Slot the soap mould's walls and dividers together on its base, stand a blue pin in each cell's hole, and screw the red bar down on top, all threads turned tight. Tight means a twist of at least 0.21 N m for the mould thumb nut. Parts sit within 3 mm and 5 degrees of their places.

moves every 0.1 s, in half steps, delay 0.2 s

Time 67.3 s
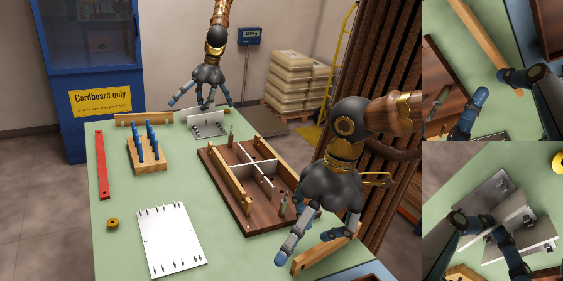C533 R497644537483598491547500412000t500490677i637500665m501508678r363500664e528518628 L566636370500600500568500427024t500522678i646500657m500478678r356500659e634508315

R503456497i492500505r508500505
R505444491500502500500i492500505r508500505
R515430473501504498500i491500505r509500505
R525424451i492500504r508500504
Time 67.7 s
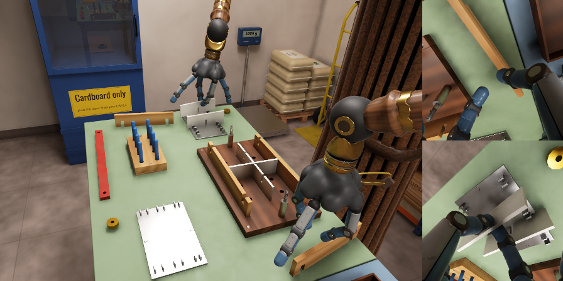C533 R497637537483598491547500412000t500490677i628500671m501508678r373500671e528513630 L566635370500600500568500427024t500522678i646500657m500478678r356500659e634508315

R533436429501502498500
R541454414501504498500i495500502m499459464r504500502
R546468405500504497500
R547478404500504497500
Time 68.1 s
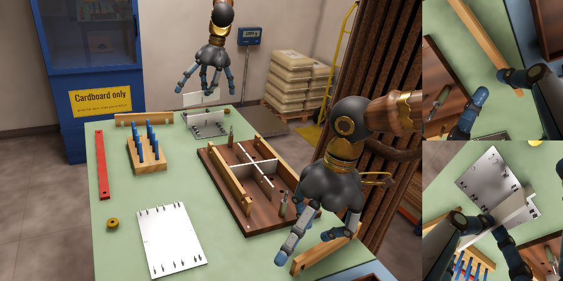C533 R501622527484598492545500410000t500490677i619500676m501508678r382500676e522509626 L566635370500600500568500427024t500522678i646500657m500478678r356500659e634508315

R548486402501504498500
R548488402501502498500
R548488402501502498500
R547488404501504498500
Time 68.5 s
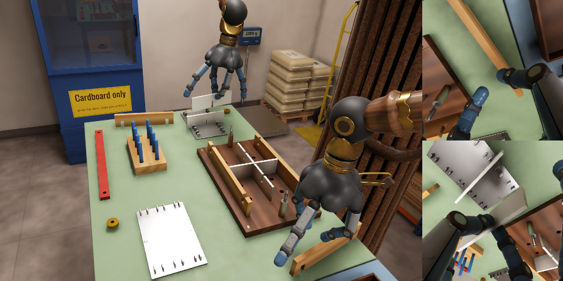C533 R511617506485599493541500409000t500490677i616500677m500508678r384500677e509521611 L566636369500600500568500427024t500522678i646500657m500478678r356500659e634508315

R548488405501504498500
R548488405
R547488404498502499500
R547488404498504499500
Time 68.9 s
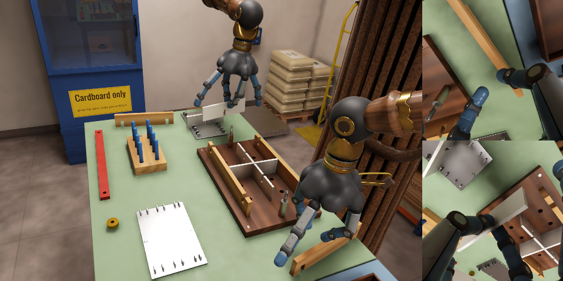C533 R521615484487599495539500408000t500490677i615500677m500508678r384500677e498535586 L566636369500600500568500427024t500522678i646500657m500478678r356500659e634508315

R547492406500504497500e488538378
R546500411500504497500e494532383
R534526435 Le490496499
R519548461
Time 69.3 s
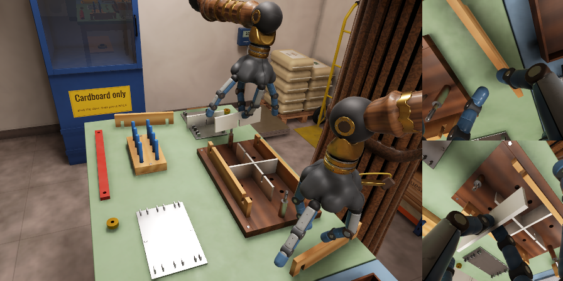C533 R531612463488599496536500407000t500490677i615500677m500508678r384500677e494545559 L566636369500600500568500427024t500522678i646500657m500478678r356500659e634507315

R509548486
R502536501
R500520506
hold
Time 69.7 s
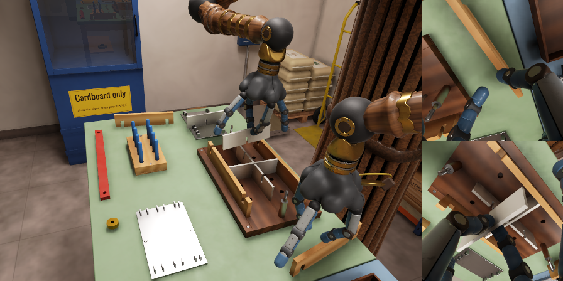C533 R536621452489599496535501406000t500490677i615500677m500508678r384500677e496551546 L566636369500600501568501427024t500522678i646500657m500478678r356500659e633507315

hold
hold
hold
hold
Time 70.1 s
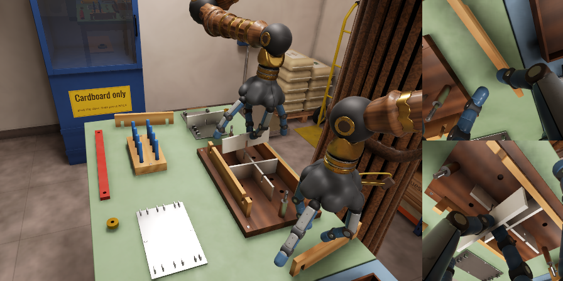C533 R536623452489599496536500407000t500490677i615500677m500508678r384500677e496552547 L566636369500600501568501427024t500522678i646500657m500478678r356500659e633507315

R500498506500502500500
hold
hold
hold
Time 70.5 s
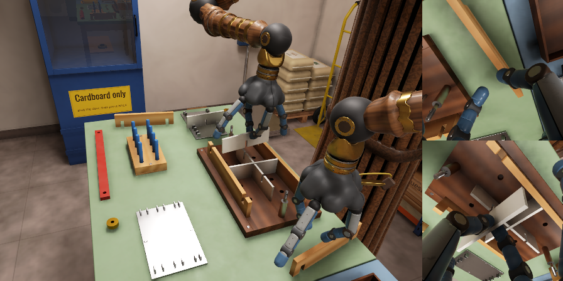C533 R536623452489599496535500406000t500490677i615500677m500508678r384500677e496552548 L566636369500600500568501427024t500522678i646500657m500478678r356500659e633507315

R503506503499502502500
R504512501496502502500
R503514503496502502500
R500510503
R500506503
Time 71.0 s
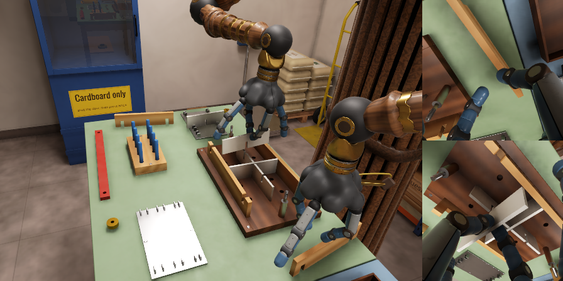C533 R537625452488599495534499406000t500490677i615500677m500508678r384500677e497553548 L566636369500600501568501427024t500522678i646500657m500478678r356500659e633507315

R499502502
R499502502
R500504503
R500506503
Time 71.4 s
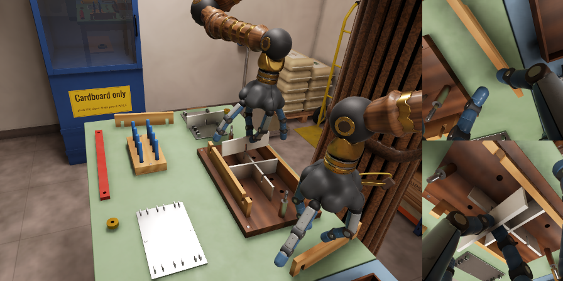C533 R536626452488599494533499406000t500490677i615500677m500508678r384500677e498553549 L566636369500600500568501427024t500522678i646500657m500478678r356500659e633507315

R500504503
R500502503
R500502503500500503500
R503504503498500506500
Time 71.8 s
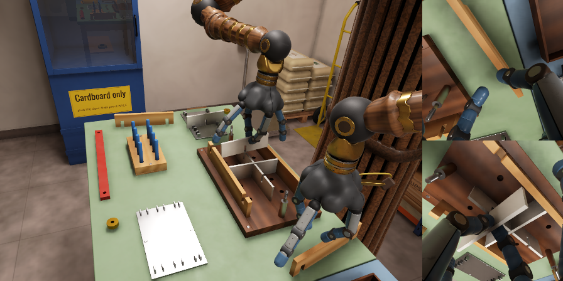C533 R536628452488599494533499406000t500490677i615500677m500508678r384500677e498554549 L566636369500600501568501427024t500522678i646500657m500478678r356500659e633507315

R506504502495500509500
hold
hold
R502498504
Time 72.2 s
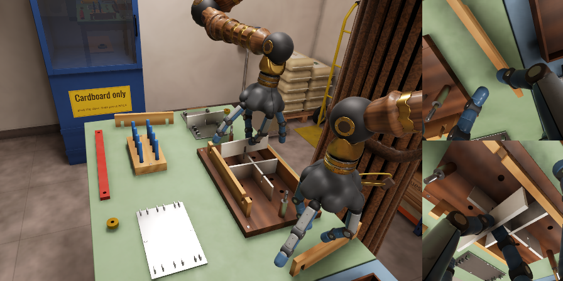C533 R536629452484598493533498406000t500490677i615500677m500508678r384500677e498554549 L566636369500600501568501427024t500522678i646500657m500478678r356500659e633507315

hold
R502500504
R505510504499500504500
R507518504
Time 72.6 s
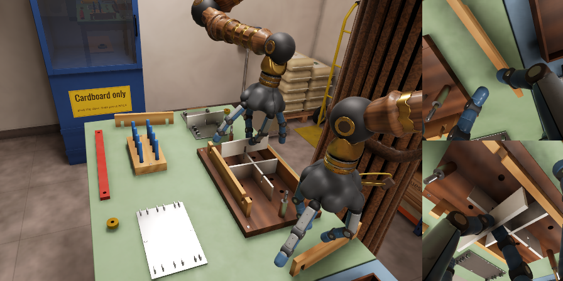C533 R536629452483598492533498406000t500490677i615500677m500508678r384500677e498554549 L566636369500600501568501427024t500522678i646500657m500478678r356500659e633507315

R506518502502500504500
R502514501505500504500
R500510500505500504500
R503508500503500503500
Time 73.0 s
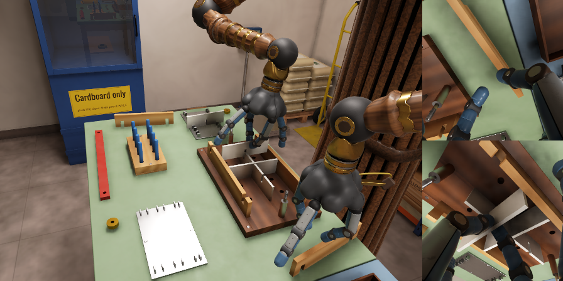C533 R537632452480598493533500406000t500490677i615500677m500508678r384500677e499555547 L566636369500600500568501427024t500522678i646500657m500478678r356500659e633507315

R503506500
R502502501502500501500
R503500500
R501500498
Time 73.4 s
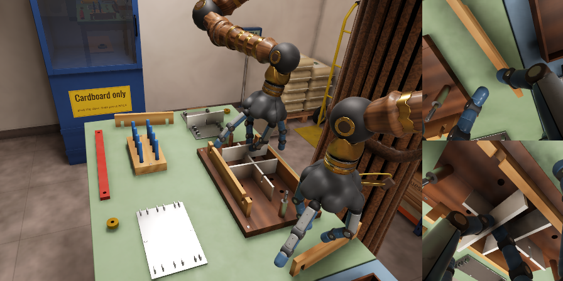C533 R537634452479598495533503406000t500490677i615500677m500508678r384500677e499556545 L566636369500600501568501427024t500522678i646500657m500478678r356500659e633507315

R501500498
R503500500
R502502501498500499500
R502504504496500499500
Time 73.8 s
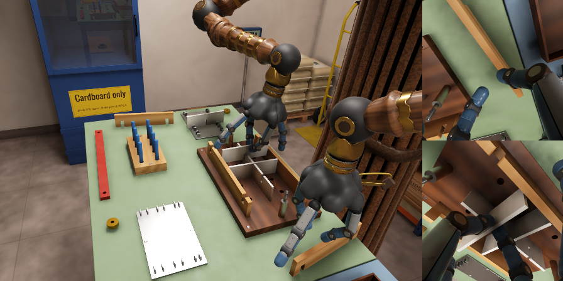C533 R537634451479598496533503406000t500490677i615500677m500508678r384500677e500557543 L566636369500600501568501427024t500522678i646500657m500478678r356500659e633507315

R500504506496500499500
R499504507496500499500
hold
hold
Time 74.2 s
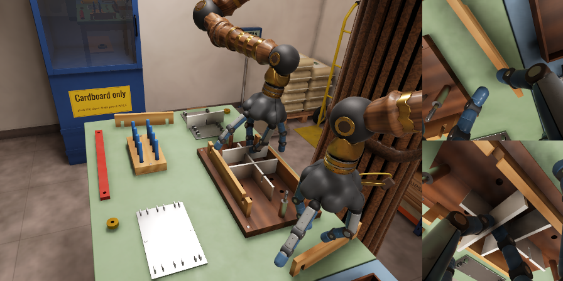C533 R537636451479598494533501406000t500490677i615500677m500508678r384500677e500557545 L566636369500600501568501427024t500522678i646500657m500478678r356500659e633507315

hold
R502508504
R502518504500502497500
R500518503
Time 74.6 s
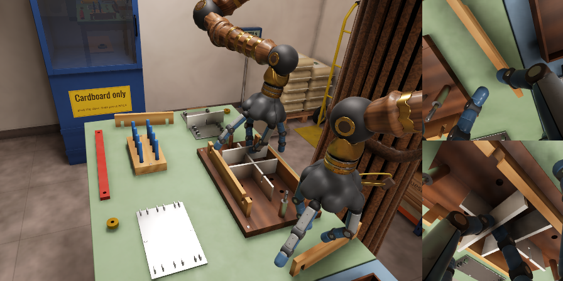C533 R537636451480598493533500406000t500490677i615500677m500509678r384500677e500557546 L566636369500600501568501427024t500522678i646500657m500478678r356500659e633507315

R502512504
R502510504
R500510503t501522485m499468475
R500504503t500508496m499488493
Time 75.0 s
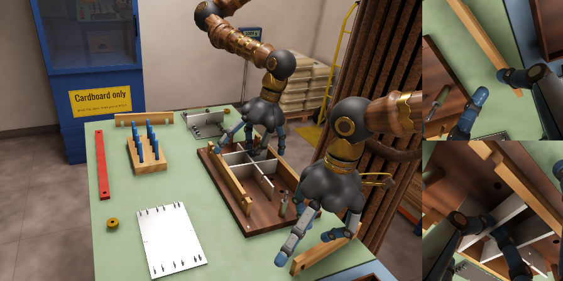C533 R537640452481598493533500405000t500490677i615500677m501509678r384500677e501558547 L566636369500600500568501427024t500522678i646500657m500478678r356500659e633507315

Rt500499500m500501500
R500498503t500499500m500501500
Rt500498499m500501499
R502496501t500498499m500501499
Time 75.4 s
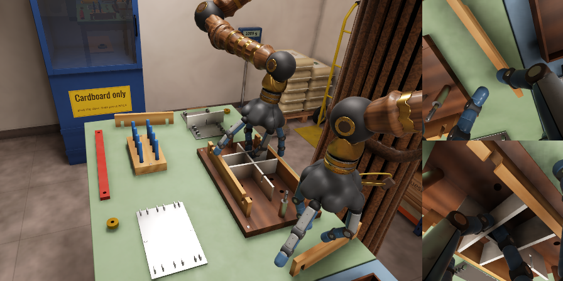C533 R537640452481598493533500405002t500489678i615500677m500511679r384500677e501558547 L566636369500600500568501427024t500522678i646500657m500478678r356500659e633507315

R502490501t500496499m500503499
R503478503
R502470504t500498500i507500497m500504500r493500497
R500460503t500500501i518500490m500503501r483500491
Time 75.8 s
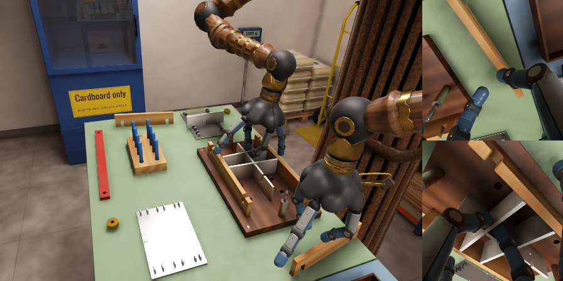C533 R537639452481598493533500405008t500485677i615500677m501513678r384500677e501558547 L566636369500600501568501427024t500522678i646500657m500478678r356500659e633507315

R500452503t500499501i520500488r479500487e487482494
R499446504501500498500t500499501i519500488m499502501r480500486e484478497
R494446513501500496500t500499501i515500489r486500490
R477456540504498493500r491500493
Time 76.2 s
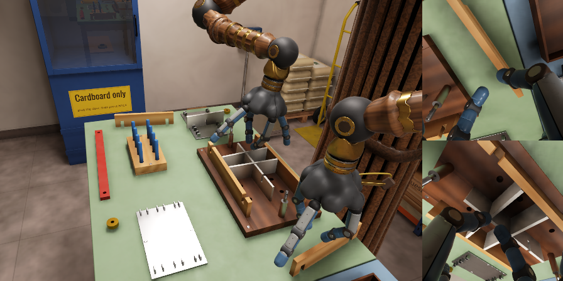C533 R537630452481598493533500406012t500484678i632500668m501516678r367500668e499556547 L566636369500600501568501427024t500522678i646500657m500478678r356500659e633507315

R458472572505498491500i505500495r495500496
R450486588505498488500i503500497
R446496593504496485500r498500498
R444502592504496485500
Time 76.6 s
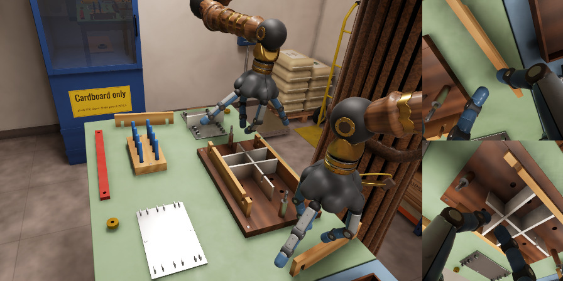C533 R531622462487599495534500406014t500483679i644500659m500517679r356500659e496549557 L566636369500600501568501427024t500522678i646500657m500478678r356500659e633507315

R444502592506498487500
R446502593506498487500
R447502591506496487500e517442585
R447500591506496487500
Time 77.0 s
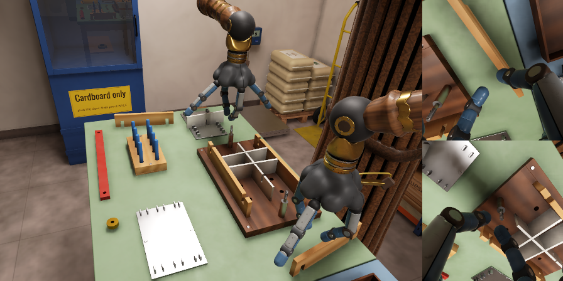C533 R519622482497600498536499407014t500483679i645500658m500517679r354500658e498538582 L566636369500600501568501427024t500522678i646500657m500478678r356500659e633507315

R444502592506498487500
R444506592506498487500
R447512588506496490500
R455526579506496490500
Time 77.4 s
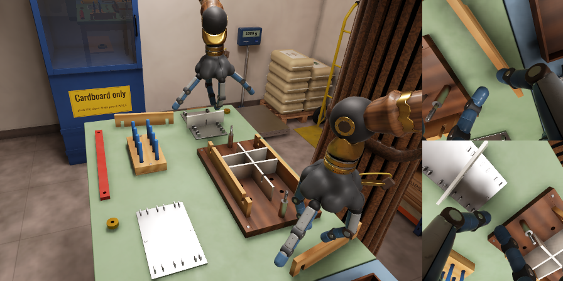C533 R507623502507600502539499408014t500483679i645500657m500517679r354500657e503527600 L566636369500600501568501427024t500522678i646500657m500478678r356500659e633507315

R463542563506498490500
R476546538505500491500
R490540518504498495500
R499524507501498498500
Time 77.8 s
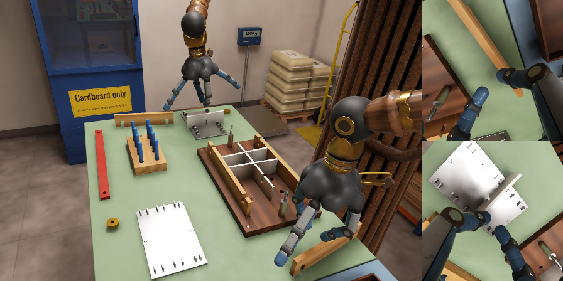C533 R498630518516599507541500409014t500483679i645500657m500517679r354500657e508522608 L566635370500600500568501427024t500522678i646500657m500478678r356500659e633507315

hold
R503498500
hold
hold
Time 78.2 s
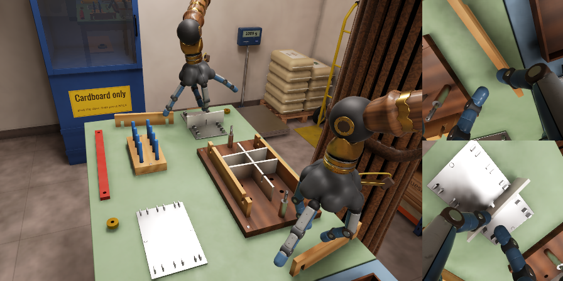C533 R497634519518598508542499409014t500483679i645500657m500517679r354500657e508524608 L566636369500600500568500427024t500522678i646500657m500478678r356500659e633507315

hold
hold
R501500498
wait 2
R502498501
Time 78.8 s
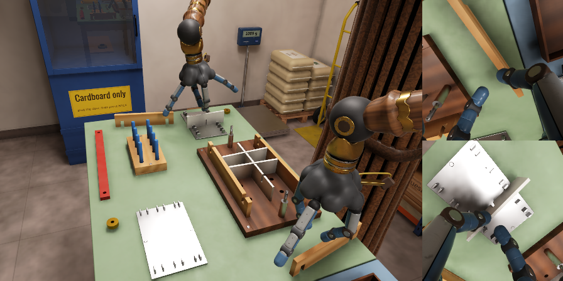C533 R497634519518598508542500409014t500483679i645500657m500517679r354500657e508525607 L566636369500600500568500427024t500522678i646500657m500478678r356500659e633507315

hold
R502506501
R503520500
R503530500
R502532501
R502528501e495512488
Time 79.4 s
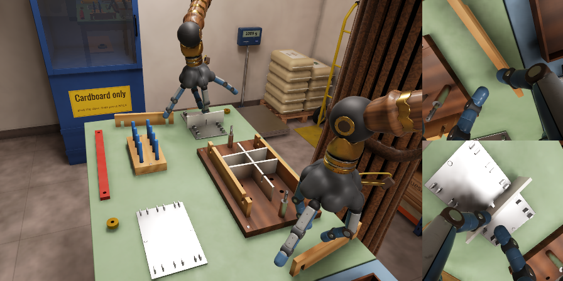C533 R497637519518598508542500409014t500483679i645500657m500517679r354500657e508526607 L566636369500600500568500427024t500522678i646500657m500478678r356500659e633507315

R502522501
R502514501t500505500m500495500
R503508503
R503504503t500505500m500495500
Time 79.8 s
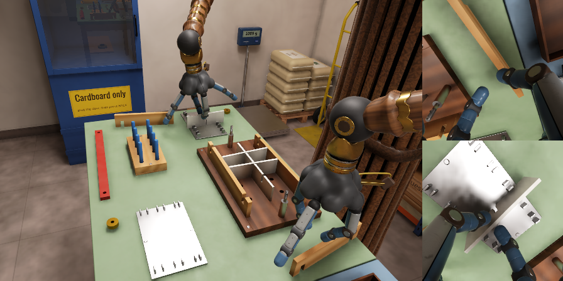C533 R497643519518598508542500409014t500483679i645500657m500517679r354500657e508529605 L566636369500600500568500427024t500522678i646500657m500478678r356500659e633507315

Rt500505500m500494500
Rt500505500m500495500
Rt500505497i500500501m500492495r501500501
Rt500516488i497500503m500475481r506500505
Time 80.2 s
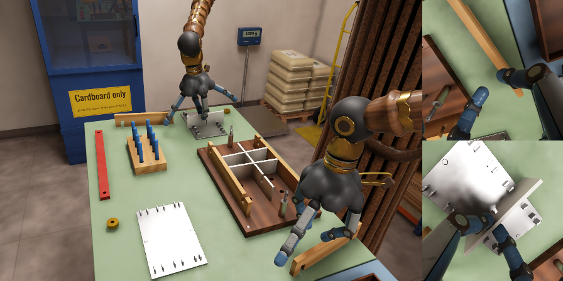C533 R497644519518598508542500409003t500489679i645500657m500512680r354500657e508530605 L566635369500600500568500427024t500522678i646500657m500478678r356500659e633507315

Rt500527479i493500506m500461466r507500506
Rt500530477i492500506m500458463r508500506
R502496501i492500506r508500506
R502492501i492500506r508500506
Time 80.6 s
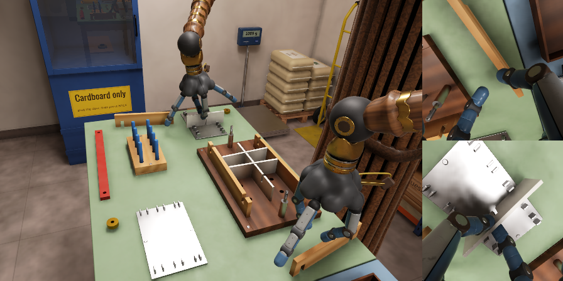C533 R497644519518598508542500409000t500491678i642500661m500510678r359500662e508530605 L566636369500600500568500427024t500522678i646500657m500478678r356500659e633507315

R502484501t500528478i492500505r508500505
R502476501i492500505r508500505
R503466500i492500505r508500505
R503452497i492500505r508500505
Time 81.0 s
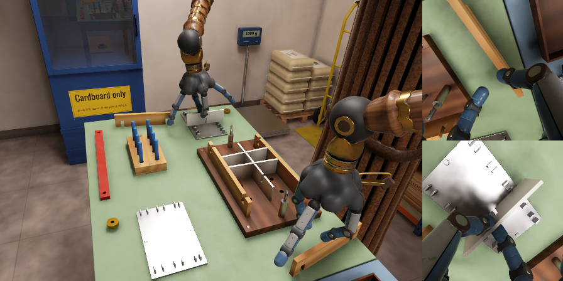C533 R497642519517598508542500409000t500491677i632500668m499510678r369500669e508529605 L566636369500600500568500427024t500522678i646500657m500478678r356500659e633507315

R506438487500502500500i492500505r509500505
R515426473i491500504m501459464r508500504
R524426452499502502500i492500504r506500503
R531436432r505500502
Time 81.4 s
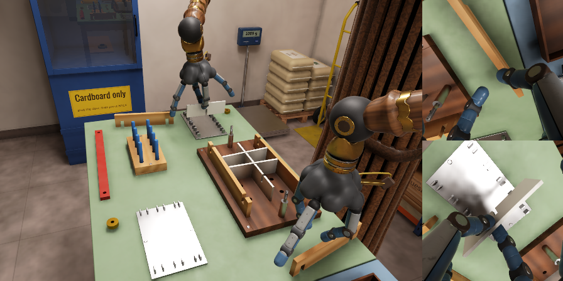C533 R498630517517598507541500409000t500491677i623500674m499510678r379500674e507524607 L566636370500600500568500427024t500522678i646500657m500478678r356500659e633507315

R537452419e455498436
R540466411500500500500
R542478410500502503500
R543486408
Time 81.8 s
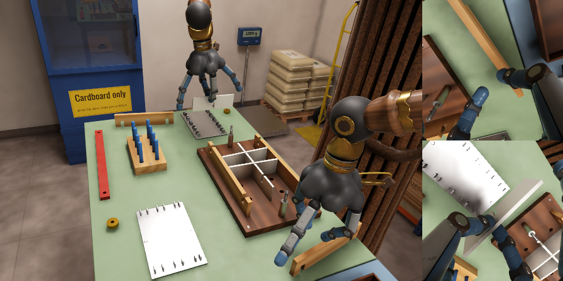C533 R504617501516598507540500408000t500491677i616500677m500510678r385500677e501521599 L566635369500600500568500427024t500522678i646500657m500478678r356500659e633507315

R543490408
R543492408497502500500e470524407
R544494409
R542494410497502503500
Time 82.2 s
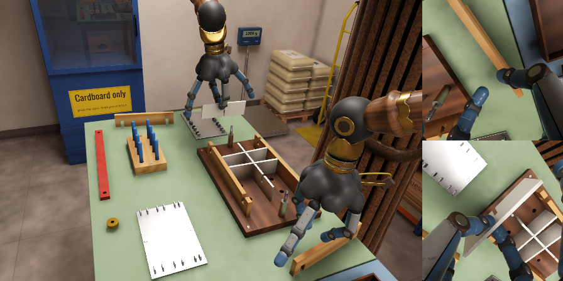C533 R514615481515599507539501408000t500491677i616500677m500510678r385500677e492526580 L566636369500600500568500427024t500522678i646500657m500478678r356500659e633507315

R542494410
R542492410
R543492408e491512399
R544492409497502503500e495508397
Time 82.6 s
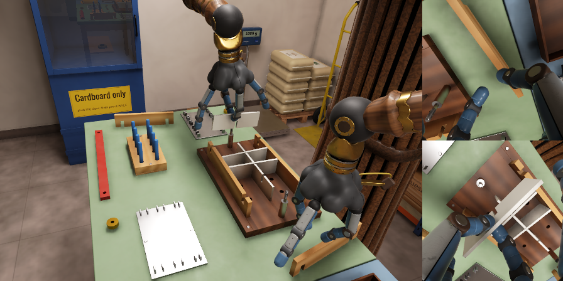C533 R523613460514599506538501407000t500491677i616500677m500510678r385500677e488531559 L566636369500600500568500427024t500522678i646500657m500478678r356500659e633507315

R543494411e503510400
R540494411e507508401
R540496411497502500500e513508401
R542502413496502502500e518510403
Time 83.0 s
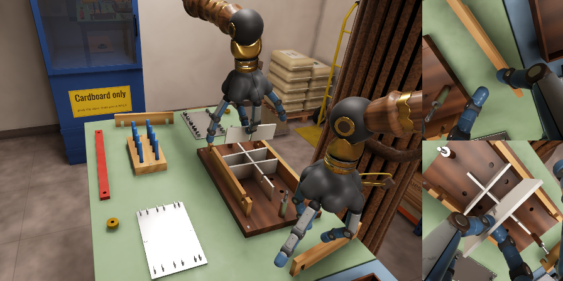C533 R532612439513599506537501407000t500491677i616500677m500510678r385500677e487534535 L566636369500600500568500427024t500522678i646500657m500478678r356500659e633507315

R535518427
R522544458
R508552484
R503540500497502500500
